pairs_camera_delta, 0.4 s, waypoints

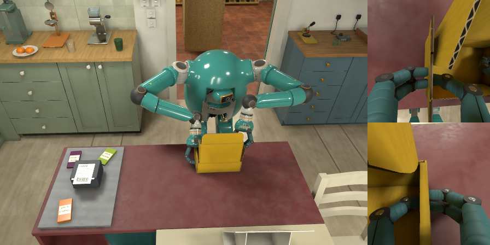R 60 209 1447, 1 100 -9, -100 0 -4, 4, tips 0 -14 129, 12 6 130, -12 7 130. L 277 120 1440, -12 92 36, -99 -9 -11, 0, tips 0 8 129, 12 -7 130, -12 -7 131. Base. Camera 1113, 0 -76 -64

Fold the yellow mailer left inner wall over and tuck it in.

R: position x=+1 y=+3 z=+3 rotation rx=-1.1 ry=+0.1 rz=+0.4 grip=-4 thumb thumb_x=+0 thumb_y=+17 thumb_z=-11 index index_x=+0 index_y=-14 index_z=-9 middle middle_x=+0 middle_y=-14 middle_z=-9 | L: position x=-6 y=+11 z=+7 rotation rx=+1.1 ry=-1.7 rz=+4.1 grip=+6 thumb thumb_x=+0 thumb_y=+5 thumb_z=+0 index index_x=+0 index_y=-5 index_z=+0 middle middle_x=+0 middle_y=-4 middle_z=+0
